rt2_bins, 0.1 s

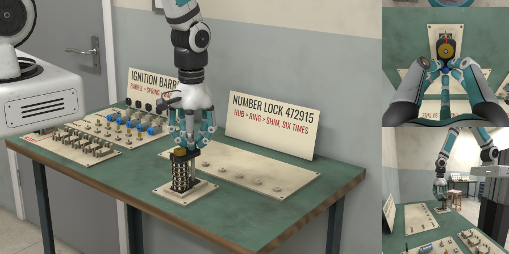R 497 25 116, 0 0 -100, 70 72 0, 25, tips 0 -20 147, 19 -6 147, 13 17 147, -12 17 146, -20 -6 147. Base. Camera -225 -894 593, 58 74 -35, 78 -62 -1

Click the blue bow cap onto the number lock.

0 128 128 131 128 128 128 214 128 128 128 128 128 128 128 128 128 128 128 128 128 128 128 128 128 128
